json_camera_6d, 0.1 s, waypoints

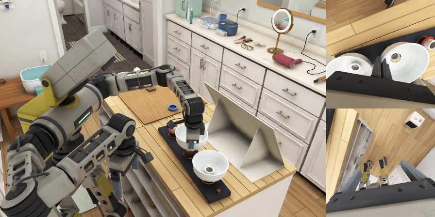R -113 223 879, 0 83 55, -33 52 -79, 110. L 113 148 1121, 1 75 66, 6 -66 75, 3. Base. Camera 881, 0 -83 -55
{"right": {"position": [-0.113, 0.223, 0.879], "rotation": [0.944, 0.182, -0.277, -0.331, 0.520, -0.787], "gripper": 0.110}, "left": {"position": [0.113, 0.148, 1.121], "rotation": [-0.998, -0.031, 0.050, 0.058, -0.661, 0.749], "gripper": 0.003}, "base": [0.000, 0.000, 0.000]}

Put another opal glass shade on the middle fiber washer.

{"right": {"position": [-0.114, 0.223, 0.880], "rotation": [0.944, 0.182, -0.277, -0.331, 0.520, -0.787], "gripper": 0.110}, "left": {"position": [0.111, 0.162, 1.130], "rotation": [-0.999, -0.021, 0.045, 0.047, -0.666, 0.745], "gripper": 0.000}, "base": [0.000, 0.000, 0.000]}
